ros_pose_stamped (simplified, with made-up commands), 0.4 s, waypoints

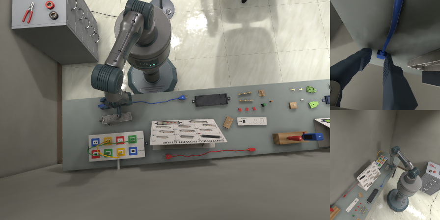R 402 -339 20, 1 -76 -64, 100 0 1, 33. Base. Camera 652 56 1307, -14 2 -99, 11 99 1
pose: {position: {x: 0.4022, y: -0.3386, z: 0.0201}, orientation: {x: 0.642, y: 0.641, z: -0.295, w: 0.301}}
gripper: {position: 0.0332}
base: {forward: 0.0000, left: 0.0000, turn_left: 0.000}

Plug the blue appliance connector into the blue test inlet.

pose: {position: {x: 0.4027, y: -0.3388, z: 0.0202}, orientation: {x: 0.642, y: 0.641, z: -0.295, w: 0.301}}
gripper: {position: 0.0122}
